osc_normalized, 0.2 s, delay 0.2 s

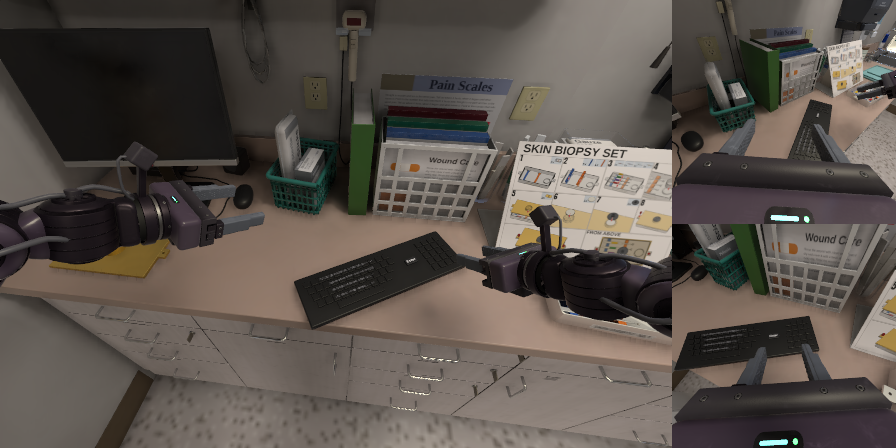R 462 -296 179, 74 22 -64, 29 -96 0, 50. L 502 135 299, 60 -69 -40, -76 -64 -3, 81. Base. Head -3 46. Camera 134 -5 624, 69 -4 -72, -5 -100 0

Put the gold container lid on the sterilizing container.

[0.000, 0.000, 0.000, 0.000, 0.000, 0.000, 0.09, 0.098, 0.268, -0.123, 0.023, 0.037, 0.114, -0.47, 0.000, 0.000, 0.000, 0.000, 0.000]
